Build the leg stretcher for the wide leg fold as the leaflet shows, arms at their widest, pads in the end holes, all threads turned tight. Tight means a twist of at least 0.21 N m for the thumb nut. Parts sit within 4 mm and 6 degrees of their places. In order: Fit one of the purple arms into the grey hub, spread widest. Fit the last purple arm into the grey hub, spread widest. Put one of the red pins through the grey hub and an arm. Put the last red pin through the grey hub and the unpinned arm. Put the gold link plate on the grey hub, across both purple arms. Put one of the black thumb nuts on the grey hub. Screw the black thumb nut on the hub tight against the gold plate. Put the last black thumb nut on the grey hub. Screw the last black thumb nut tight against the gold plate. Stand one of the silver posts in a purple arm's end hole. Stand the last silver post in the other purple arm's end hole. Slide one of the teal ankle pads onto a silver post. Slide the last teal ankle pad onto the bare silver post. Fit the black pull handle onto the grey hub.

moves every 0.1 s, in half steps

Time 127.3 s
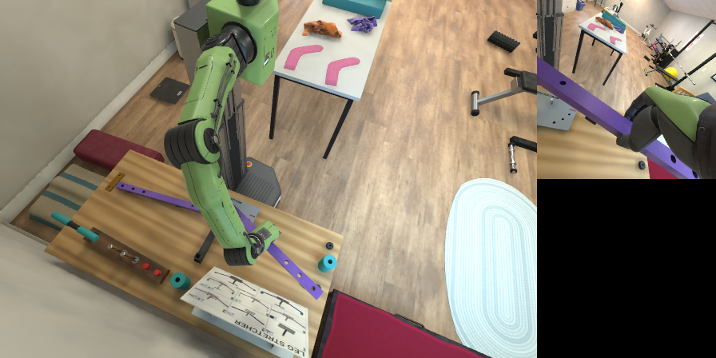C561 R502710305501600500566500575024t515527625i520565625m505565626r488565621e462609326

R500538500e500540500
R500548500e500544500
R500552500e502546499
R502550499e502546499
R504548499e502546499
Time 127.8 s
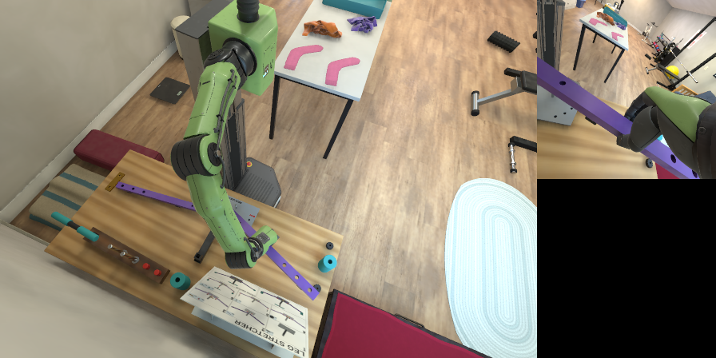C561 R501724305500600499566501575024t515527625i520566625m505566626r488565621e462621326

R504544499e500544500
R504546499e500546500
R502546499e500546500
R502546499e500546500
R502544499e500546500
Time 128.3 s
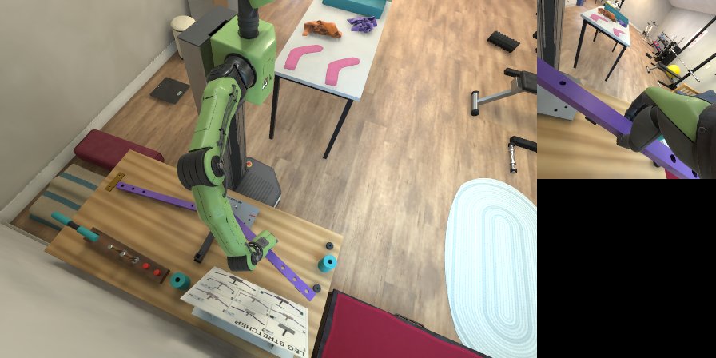C561 R501736305500600499566501575024t515527625i520566625m505566626r488565621e462634326

R504544499e500544500
R502548499e500546500
R502546499e500546500
R502546499e500546500
R504546499e500546500
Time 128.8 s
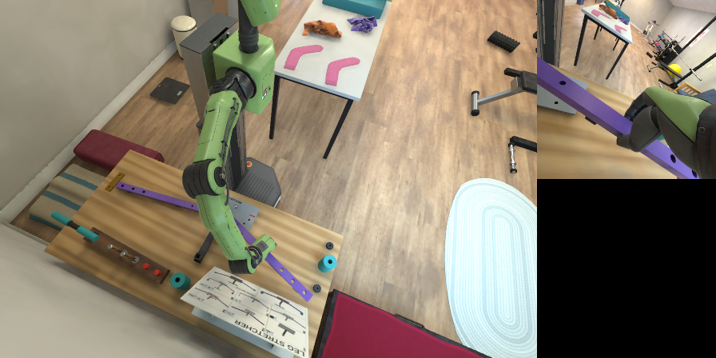C561 R501748305500600499566501575024t515527625i520566625m505566626r488565621e462646326

R502548499e500546500
R502546499e500546500
R502544499e500546500
R502542499e500544500
R502536499e500544500
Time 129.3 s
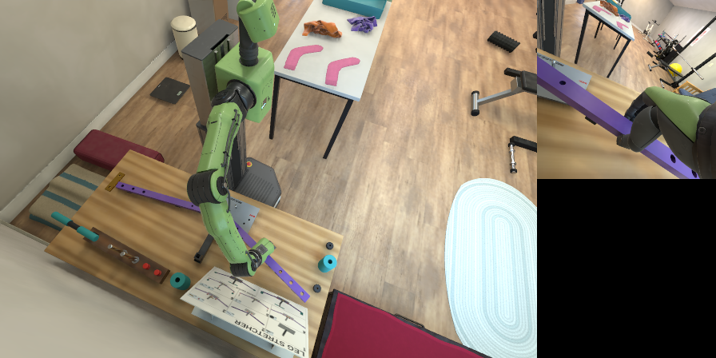C561 R501761306500600499566500575024t515527625i520566625m505566626r488565621e462659326

R502526499e500534500
R502514499e500520500
Re500508500
hold
hold
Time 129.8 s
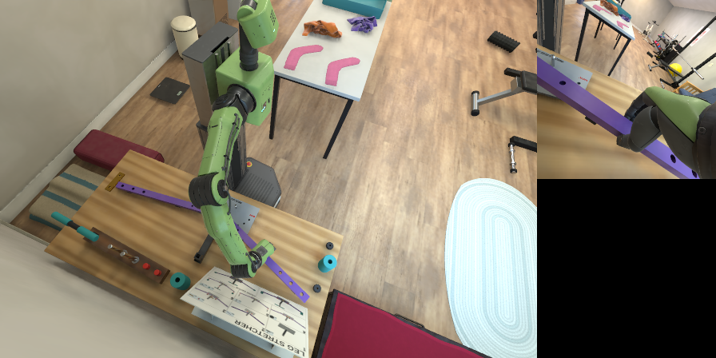C561 R502764305501600500566500575024t515527625i520566625m505566626r488565621e462663326

hold
R511504515499500503500
R525508531499498504500
R538508550
R541506560500496500500
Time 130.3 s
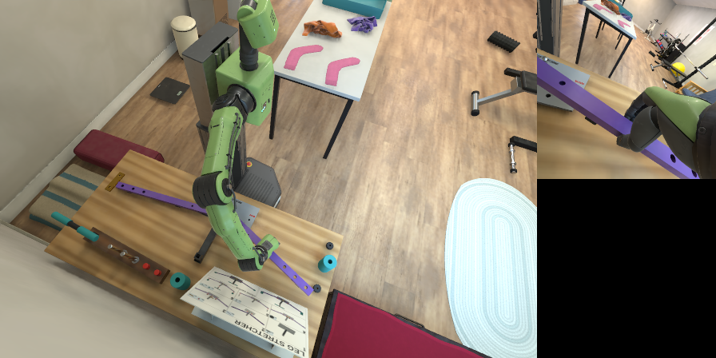C561 R506766311499600499565501576024t515527625i520565625m505566626r488565621e465662326

R540504562500496500500
R534502558
R527502548498498501500
R518500534
R510498518t500535486r501496499
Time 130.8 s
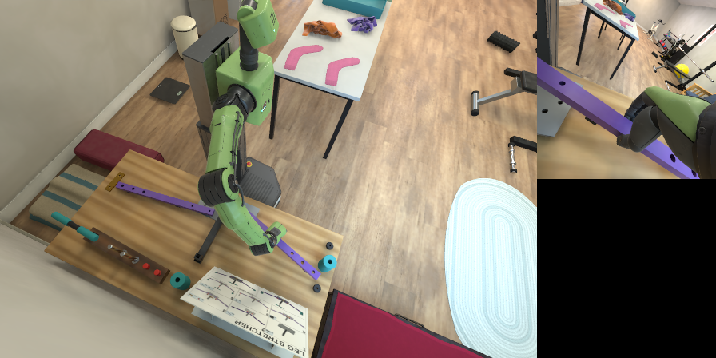C561 R514767324498600498563503577024t515527625i520565625m505566626r488565621e469658326

R504498507
hold
hold
hold
hold
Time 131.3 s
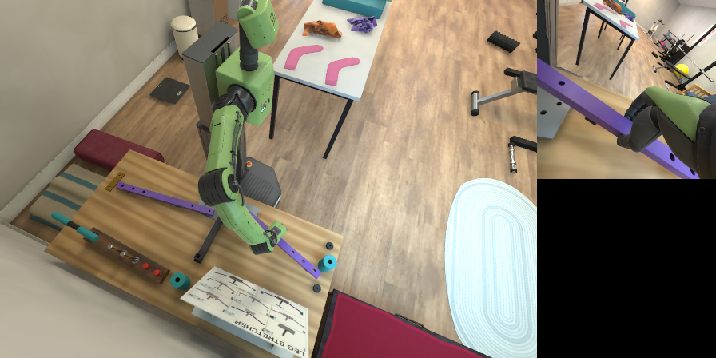C561 R514767325498600498564503577024t514527625i520565625m505566626r488566621e469658326

hold
R499498503
R497498503501502497500
hold
hold
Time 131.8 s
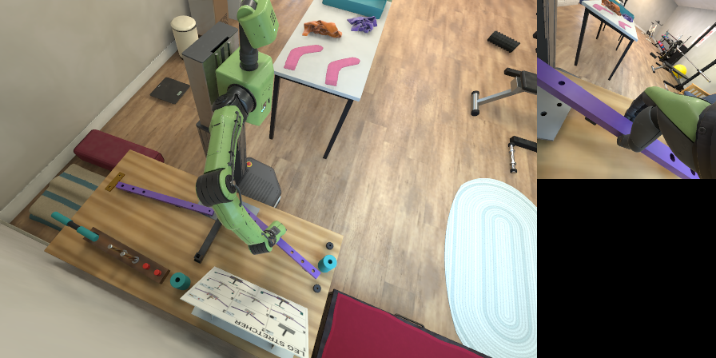C561 R513767325499600499564501577024t514527625i520565625m505566626r488566621e468659326

hold
hold
hold
R501498502
R501508502e503512501
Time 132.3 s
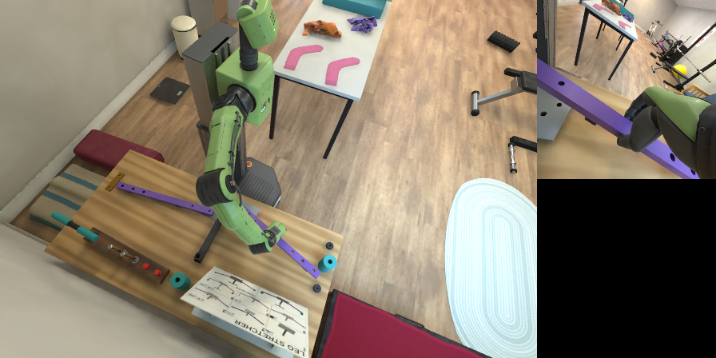C561 R513767326499600499564501577024t514527625i520565625m505566626r488566621e468659326

R501524502e503526501
R503540501e503538501
R502550499e504546501
R502548499e503546501
R504538499t502535486i501481493m500489496e502544499
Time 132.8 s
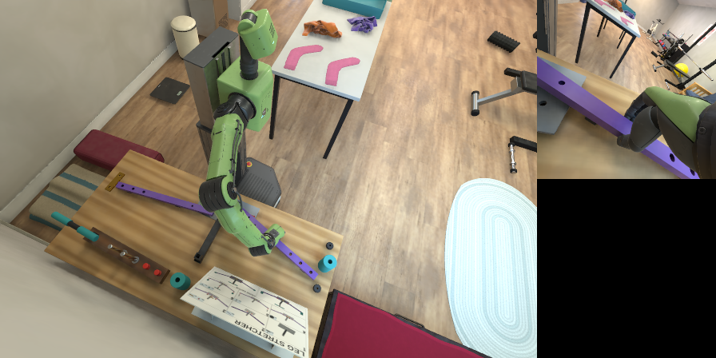C561 R513778326499600499564502577024t514527625i520565625m505566626r488566621e468668326

R504520499e500528500
Re502512499
hold
hold
hold
R498502501t501526491i499486495m500492497r500497499
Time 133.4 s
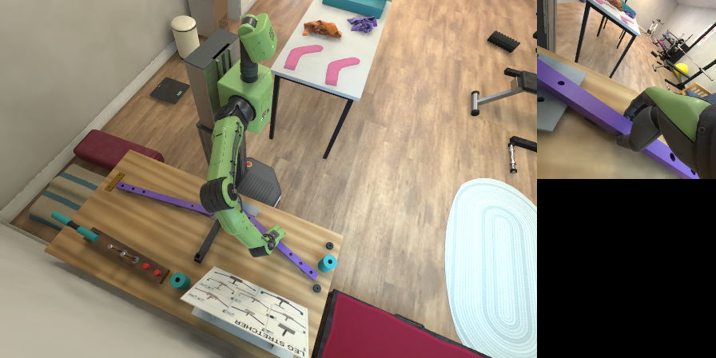C561 R514780326499600499564502577024t515527625i522565625m504566626r488566621e468671326

Rt500508498i500496499m500498499r500499500
Rt500499500i500501500m500501500r500501500
Rt500498500i500502500m500502500r500502500
Rt500497500i500503500m500503500r500504500
Rt500495500i500504500m500504500r500505500
Rt500491500i500510500m500509500r500509500
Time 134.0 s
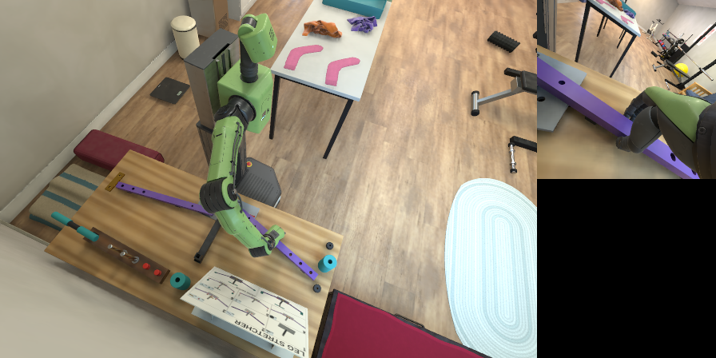C561 R514780326499600499564502577032t515523625i521570625m504570626r488570621e468672326

R501500502t500493500i500507500m500507500r500506500
Rt500497500r499504500
Rm500501499
hold
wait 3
R502494499
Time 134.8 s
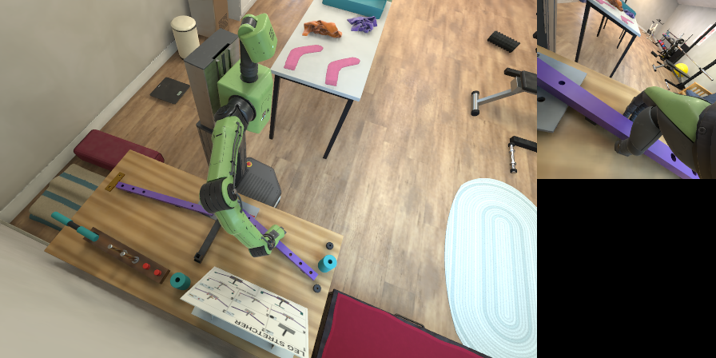C561 R514780326499600499564502577045t515517625i521577625m504576625r487576622e468672326

R502482499e502484499
R500468500e502470499
R498456501e500458500
R499446503e500452500
R499438503e498450501
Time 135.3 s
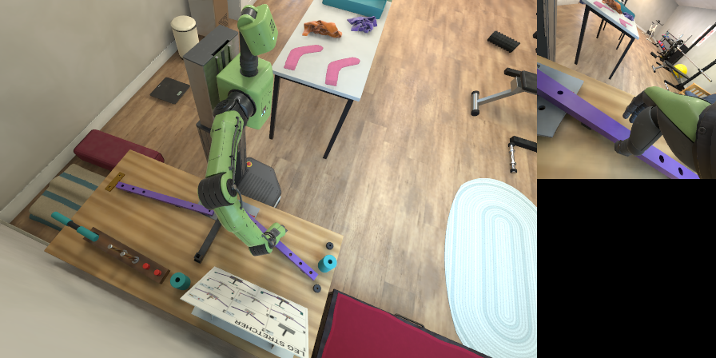C561 R514772326499600499564501577045t515517625i521577625m504576625r487576622e468663326

R498444501e500452500
R496448501498500501500e500454500
R496452501e502454499
R498448501e500454500
R498450501e502454499
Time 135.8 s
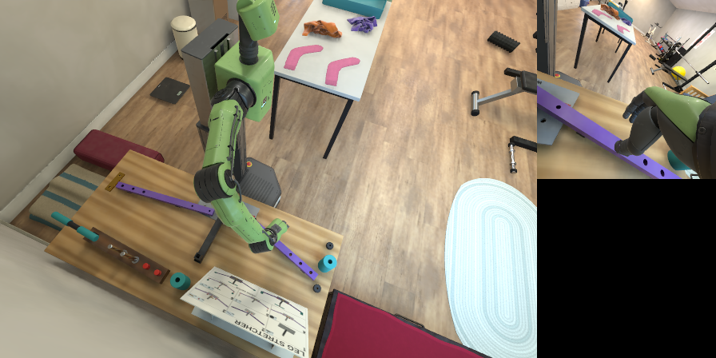C561 R514758326499600500564500577045t515517625i521577625m504576625r487576622e468651326

R499450503e500454500
R497450503e500454500
R496450501e500454500
R496450501e500454500
R498452501e502454499
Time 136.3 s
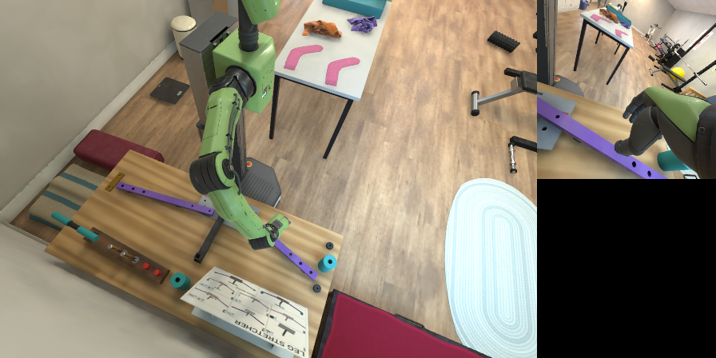C561 R514747325499600501564500577045t515517625i521577625m504576625r487576622e468638326

R499454503e502454499
R499462503e502456499
R498476501e502470499
R498490501
hold
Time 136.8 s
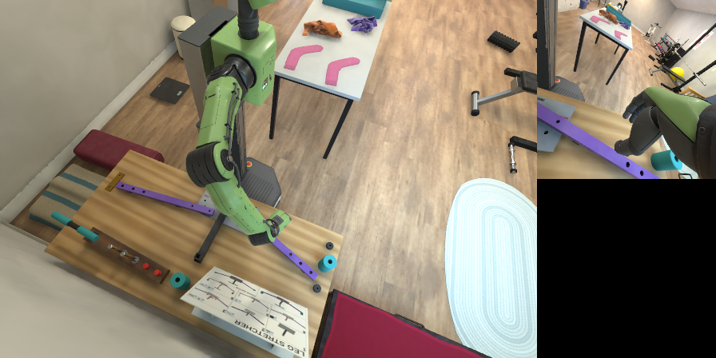C561 R514738326499600499564501577045t515517625i521577625m504576625r487576622e468630326

hold
hold
hold
hold
B498500494
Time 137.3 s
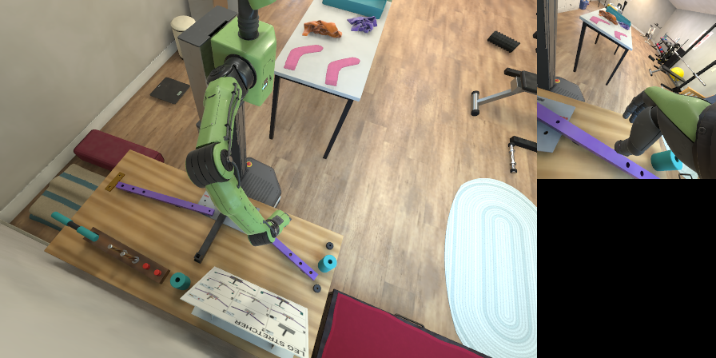C561 R514738326499600500564501577045t515517625i521577625m504576625r487576622e468630326

B494500483
B490500469
B486501457
R494498502 B482501446
B479501438
